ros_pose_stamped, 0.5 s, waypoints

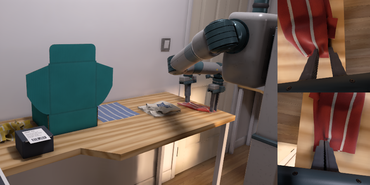R 566 -256 18, -12 1 -99, 0 100 1, 2. L 366 -265 13, 1 3 -100, 0 -100 -3, 27. Base. Camera -497 1156 547, 71 -65 -27, -66 -75 6
right_pose: {position: {x: 0.5658, y: -0.2563, z: 0.0176}, orientation: {x: -0.001, y: -0.998, z: -0.004, w: 0.059}}
right_gripper: {position: 0.0020}
left_pose: {position: {x: 0.3662, y: -0.2650, z: 0.0130}, orientation: {x: -1.000, y: -0.001, z: -0.003, w: 0.013}}
left_gripper: {position: 0.0275}
base: {forward: 0.0000, left: 0.0000, turn_left: 0.000}

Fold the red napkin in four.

right_pose: {position: {x: 0.5660, y: -0.2566, z: 0.0177}, orientation: {x: -0.001, y: -0.998, z: -0.004, w: 0.059}}
right_gripper: {position: 0.0051}
left_pose: {position: {x: 0.3661, y: -0.2614, z: 0.0081}, orientation: {x: -1.000, y: 0.000, z: -0.002, w: 0.008}}
left_gripper: {position: 0.0203}
